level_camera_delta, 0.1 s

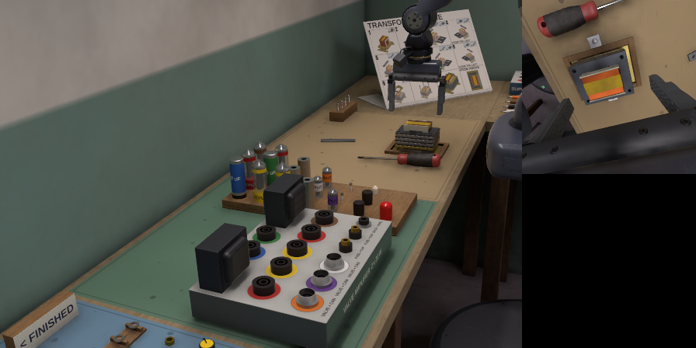R 368 416 1440, -1 100 0, -89 -1 45, 110. Base. Camera 1329, -2 37 93, 100 7 0

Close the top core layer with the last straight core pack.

R470486517500495500500 B500500500
